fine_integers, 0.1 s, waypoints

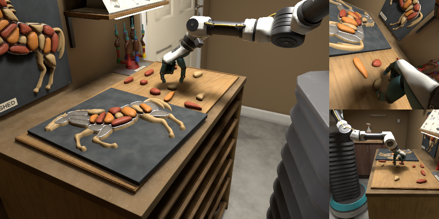R 455 -577 55, 1 0 -100, 98 18 1, 34, tips 15 13 124, 15 80 125, 7 43 74, -9 41 66, -21 39 60. Base. Camera 325 439 471, 14 -87 -47, -99 -15 -1
45485,-57746,5457,20144,24049,98,3427,1454,1263,12408,1493,8038,12519,651,4343,7429,-945,4050,6604,-2133,3916,5952,0,0,0

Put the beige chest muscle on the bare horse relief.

45615,-57623,3905,20310,23933,59,3411,1461,1269,12410,1481,8152,12516,652,4344,7440,-945,4051,6616,-2117,3917,5957,2,-24,0
